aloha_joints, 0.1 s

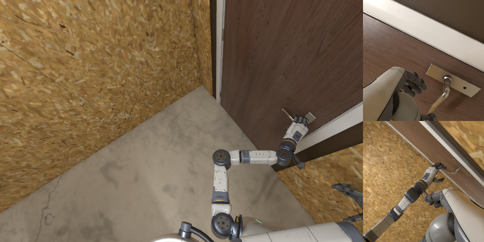R joints -14 30 61 123 131 -96 46, 240 -236 1155, -19 98 -5, 98 18 -4, 96, tips 15 -12 123, 21 106 124, 4 106 125, -13 107 122, -28 104 102. L joints 71 12 -80 96 0 -64 49, 569 -96 1061, 71 3 -70, -58 58 -57, 46, tips 15 -16 125, 21 -77 125, 4 -78 125, -12 -78 122, -27 -80 109. Torso joints 597. Camera 170 227 2007, 32 24 -92, 23 -96 -17
[1.245, 0.214, -1.390, 1.674, 0.003, -1.121, 0.856, 0.48, 0.015, -0.016, 0.125, 0.021, -0.077, 0.125, 0.004, -0.078, 0.125, -0.012, -0.078, 0.122, -0.027, -0.080, 0.109, -0.242, 0.530, 1.068, 2.145, 2.288, -1.674, 0.801, 1.00, 0.015, -0.012, 0.123, 0.021, 0.106, 0.124, 0.004, 0.106, 0.125, -0.013, 0.107, 0.122, -0.028, 0.104, 0.102, 0.597]

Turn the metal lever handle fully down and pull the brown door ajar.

[1.216, 0.203, -1.398, 1.562, -0.041, -1.017, 0.871, 0.48, 0.015, -0.016, 0.125, 0.021, -0.077, 0.125, 0.004, -0.078, 0.125, -0.012, -0.077, 0.122, -0.027, -0.080, 0.109, -0.243, 0.529, 1.068, 2.144, 2.288, -1.675, 0.800, 1.00, 0.015, -0.012, 0.123, 0.021, 0.106, 0.124, 0.004, 0.106, 0.125, -0.013, 0.107, 0.122, -0.028, 0.104, 0.102, 0.597]
